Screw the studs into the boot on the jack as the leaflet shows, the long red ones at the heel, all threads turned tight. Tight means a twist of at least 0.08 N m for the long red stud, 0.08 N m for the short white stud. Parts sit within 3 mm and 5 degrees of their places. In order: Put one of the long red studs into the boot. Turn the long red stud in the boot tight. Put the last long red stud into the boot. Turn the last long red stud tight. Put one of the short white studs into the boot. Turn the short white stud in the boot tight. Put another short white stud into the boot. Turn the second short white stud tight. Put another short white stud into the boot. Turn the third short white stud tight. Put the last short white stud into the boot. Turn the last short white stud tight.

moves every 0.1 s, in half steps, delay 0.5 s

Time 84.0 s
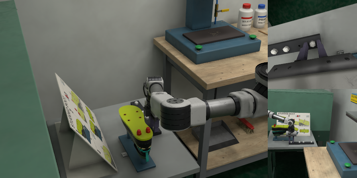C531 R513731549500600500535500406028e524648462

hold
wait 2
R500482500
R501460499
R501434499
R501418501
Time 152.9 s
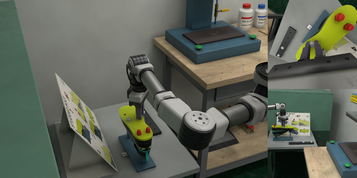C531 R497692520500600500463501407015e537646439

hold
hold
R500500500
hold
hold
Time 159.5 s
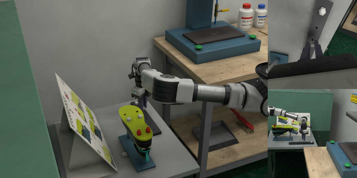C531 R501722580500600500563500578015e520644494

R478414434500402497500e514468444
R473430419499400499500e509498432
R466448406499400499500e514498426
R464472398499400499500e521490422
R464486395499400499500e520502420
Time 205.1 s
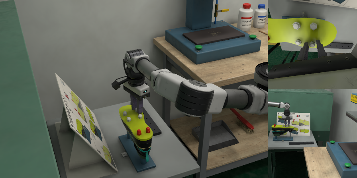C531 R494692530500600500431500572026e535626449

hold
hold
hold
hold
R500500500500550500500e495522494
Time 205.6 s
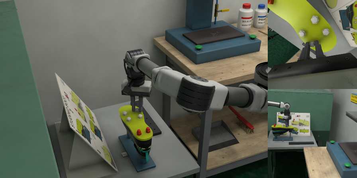C531 R494692530500600500402500519017e536622450

R500500500500600500500
R499500499500626500500
R499500499500628500500
R499500499500628500500
R499500499499628501500
R497500500499628501500
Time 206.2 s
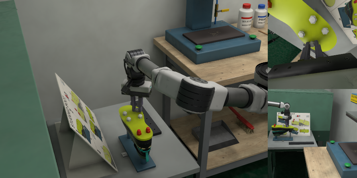C531 R494692530500600500407500536015e536623450

R497500500499628501500
R497500500501628501500
R497500500501628501500
R497500500500628503500
R497500500500628503500
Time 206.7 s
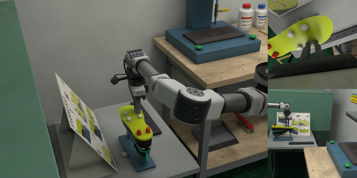C531 R495692530500600500492500600015e534631448

R497500500500628503500
R499500501500628503500
R499500501501628501500
R499500501500628500500
R500500500499628501500
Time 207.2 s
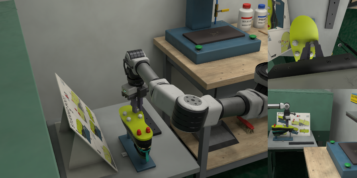C531 R494692530500600500586500550015e533638448

R500500500501628501500
R500500500501628501500
R500500500500628500500e497522500
R500500500499628501500
R500500500500624503500
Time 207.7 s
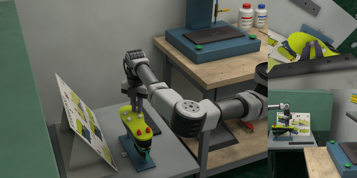C531 R494692530500600500583500444015e532642448

R501500499500604500500
R501500499500578500511
R500500497500550500500
R500500497500530500500
R500500497500514500500
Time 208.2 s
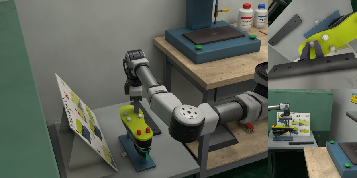C531 R494692530500600500497500400015e531647448

hold
hold
hold
hold
R500500500500450500500
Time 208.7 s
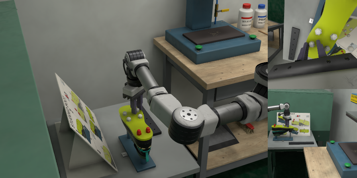C531 R494692530500600500438500422026e531649448

R500500500500402500500
R500500500500374500500
R500500500500372500500
R500500500501372499500e501494499
R500500500501372499500
R500500500501372499500
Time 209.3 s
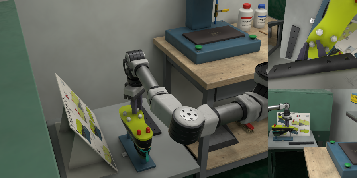C531 R494692530500600501446501416026e531648448

R500498500500372500500
R500500500500372500500
R500500500501372499500
R500500500501372499500
R500498500501372499500
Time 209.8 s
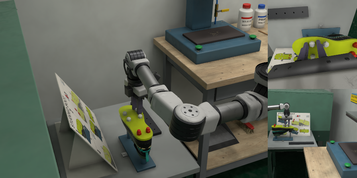C531 R494692530500600500561500421026e531645447

R501500501500372500500e503484500
R500500500500372500500
R500500500500372500500
R500500500501372499500
R500500500501372499500
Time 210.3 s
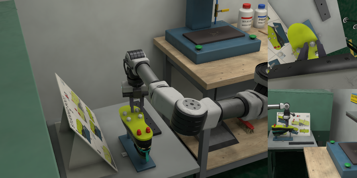C531 R494692530500600500598500520026e532640447

R499500501500372500500
R500500500500372500500
R501500501500372500500
R500498500501372499500e507476502
R500500500501376499500
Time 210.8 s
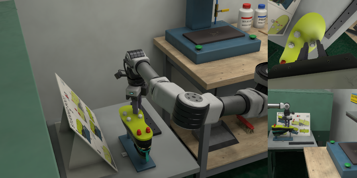C531 R494692530500600500524500597026e533635448

R500500500500396500500
R501500501500422500474
R501500501500450500500
R500500500501470499500
R500500500500486500500
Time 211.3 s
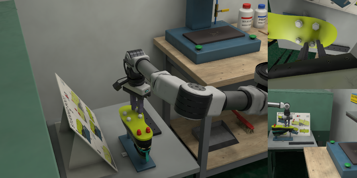C531 R494692530500600500423500564026e535628449

hold
hold
hold
hold
hold
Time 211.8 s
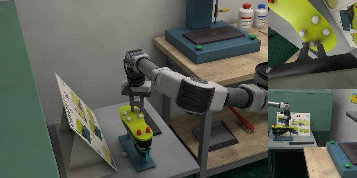C531 R494692530500600500401500516019e536623450

R500500500500550500500
R500500500500600500500
R500500500500626500500
R500500500500626500500
R499500499500628500500e492536494
R499500499500628503500
R499500499500628503500
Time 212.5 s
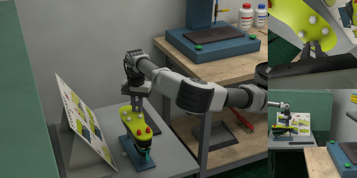C531 R494692530500600500407500537015e536624450

R499500499499628501500
R497500500500628500500
R497500500500628500500
R497500500500628503500
R497500500501628501500
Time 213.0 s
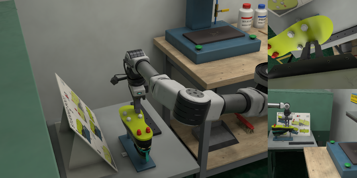C531 R494692530501600500481500598015e534632448

R499500501501628501500
R500500500500628503500
R500500500499628501500
R500500500499628501500
R500500500500628500500
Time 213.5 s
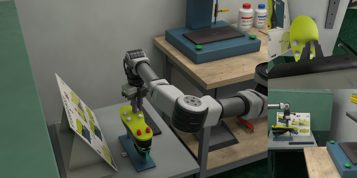C531 R494692530500600500586500551015e532638448

R500500500500628500500
R500500500500628500500
R500500500500628500500
R500500500500628500500
R501500499500624503500
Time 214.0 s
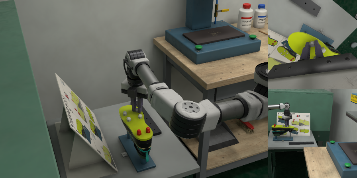C531 R494692530500600500583500444015e532643448

R501500499500604503500
R500500497500578500511
R500500497499552499500
R500500497500532500500
R500500500500514500500
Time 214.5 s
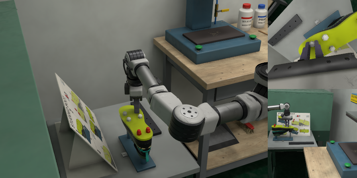C531 R494692530500600500486500401015e531647448

hold
hold
hold
hold
hold
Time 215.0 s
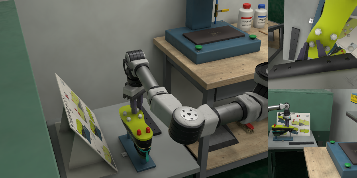C531 R494692530500600500438500421026e531648448

R500500500500450500500e500500500
R500500500500400500500
R500500500500374500500
R500500500500374500500
R500500500501372499500
R500500500501372499500e501492499
R500500500500372500500
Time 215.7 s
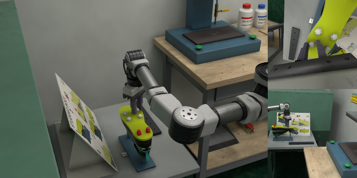C531 R494692530500600500439500421026e531648448

R500500500500372500500
R500500500500372500500
R500500500501372499500
R500500500501372499500
R500500500500372500500
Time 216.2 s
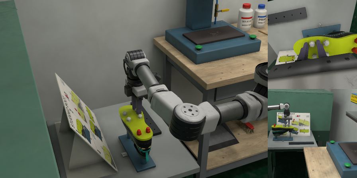C531 R494692530500600500542500409026e531645448

R500500500500372500500e503484500
R500500500500372500500
R500500500501372499500
R500498500500372500500
R500500500500372500500
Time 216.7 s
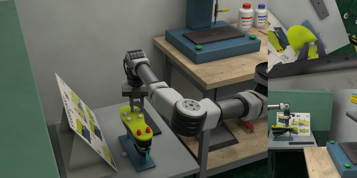C531 R494692530500600500600500509026e532641448

R500500500500372500500
R501500501501372499500
R501500501500372500500e506478503
R500500500500372500500
R500500500500376500500
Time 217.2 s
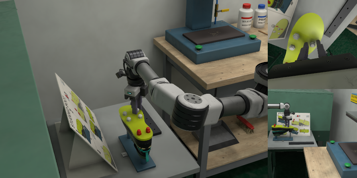C531 R494692530500600500535500594026e533636448

R500498500500396500500
R501498501500422500474
R500500500500450500500
R499500501501470499500
R500500500501486499500
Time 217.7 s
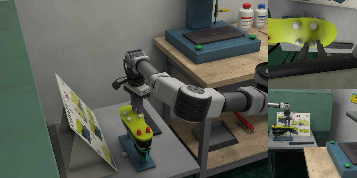C531 R494692530500600500431500572026e534629449

hold
hold
hold
hold
hold
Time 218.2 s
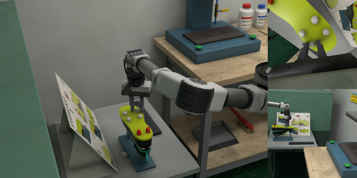C531 R494692530500600500402500518025e536624450

R500500500499550501500
R500500500500600503500
R499500499500626503500
R499500499500626500500e492536491
R499500499500628500500
R499502499500628503500
R499502499501628501500
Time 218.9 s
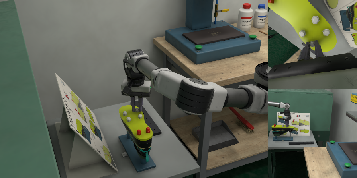C531 R494692530501600500404501526015e535625450

R497500500500628500500
R497502500499628501500
R497502500501628501500
R497502500501628501500
R497502500500628503500
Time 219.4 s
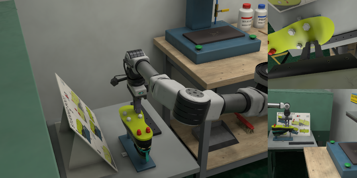C531 R495692530500600500481500598015e534633448

R497502500500628503500
R499502501499628501500
R499502501500628500500
R500502500500628500500
R500502500501628501500
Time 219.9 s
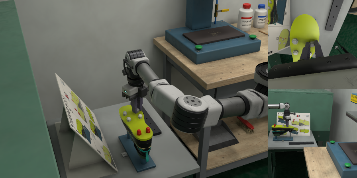C531 R494692530500600500580500560015e532639448

R500502500501628501500e497524500
R500502500500628500500
R500502500499628501500
R500502500499628501500
R500502500500624500500
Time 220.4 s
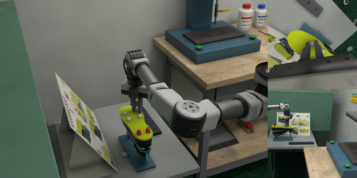C531 R494692530500600500589500454015e532643448

R501502499500604500500
R500502497500578500511
R500502497500550500500
R500502497500530500500
R500502497500514500500
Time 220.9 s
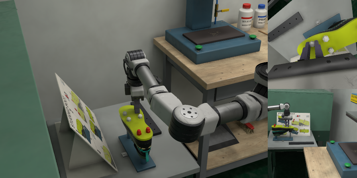C531 R494692530500600500497500400015e531647448

hold
hold
hold
hold
hold
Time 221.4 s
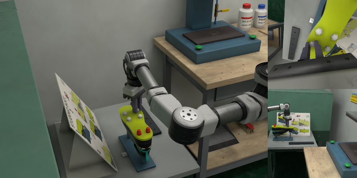C531 R494692530500600501440501420015e531649448

R500498500500454500500
R500498500500406500500
R500500500500378500500
R500502500500376500500e501492499
R500500500500376500500
R500500500501376499500
R500500500501376499500
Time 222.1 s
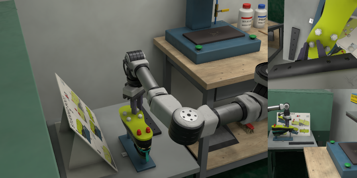C531 R494693530500600501445501416026e531649448

R500500500501378499500
R500500500500378500500
R500500500500376500500e500490503
R500500500501376499500
R500500500501376499500
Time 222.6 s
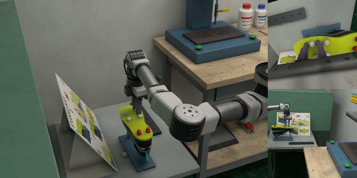C531 R494692530499600500548500412026e531645448

R500500500500376500500
R501498501500378500500
R501500501501378499500
R500500500501376499500
R499500501500376500500
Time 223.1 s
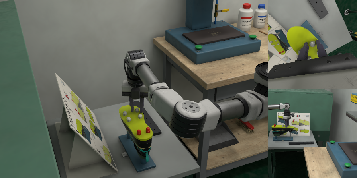C531 R494693530500600500600500501026e532642448

R500500500500380500500
R500500500500400500500
R500500500500424500474e503490500
R500500500500450500500
R500500500500470500500
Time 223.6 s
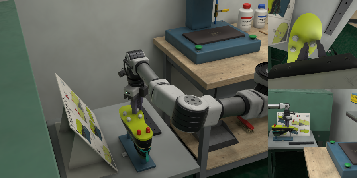C531 R494693530500600500556500583026e533637448

R500500500500486500500
hold
hold
hold
hold
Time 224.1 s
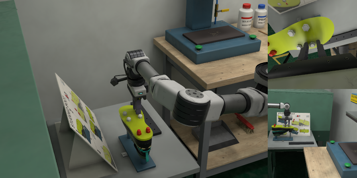C531 R494693530500600500470500595022e534633448

R500500500500546500500
R500500500500592500500
R500500500500614500500
R500500500500616500500
R500500500500616500500
R500500500500616500500
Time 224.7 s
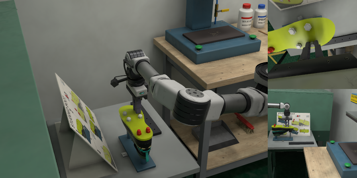C531 R494693530500600500466500594015e534632448

R499500499499616501500
R499500499499618501500
R499500499500618500500
R499500499501616501500
R499500499500616503500
